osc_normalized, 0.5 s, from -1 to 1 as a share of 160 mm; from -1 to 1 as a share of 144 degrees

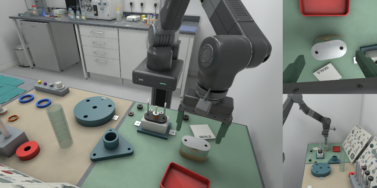R 579 247 947, 0 -1 -100, -9 -100 1, 97. Base. Camera 940 200 1279, -80 -27 -54, -34 94 2

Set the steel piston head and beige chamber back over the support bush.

[0.004, 0.013, -0.066, -0.002, 0.001, 0.030, -0.76, 0.000, 0.000, 0.000]
